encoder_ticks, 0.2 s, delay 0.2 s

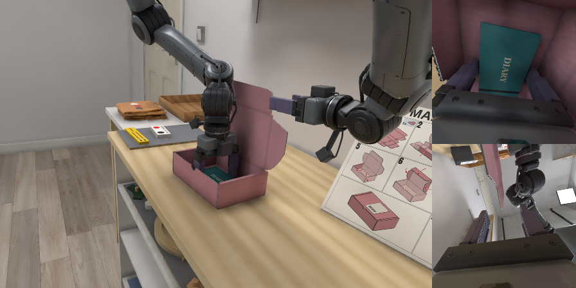R joints 37 50 -78 79 -30 60 19, 382 -136 254, -11 99 -7, -99 -11 0, 60. L joints 27 12 -80 73 -48 -56 38, 293 3 21, 6 1 -100, 99 10 6, 94. Torso joints 638. Base. Camera -92 -693 402, 45 83 -34, 89 -46 6
2463,2617,1157,2949,1703,2725,2264,60,2355,2182,1134,2876,1496,1414,2484,94,638,0,0,2048

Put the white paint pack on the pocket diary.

2463,2618,1157,2949,1703,2726,2264,60,2353,2186,1145,2891,1479,1404,2493,94,638,0,0,2048
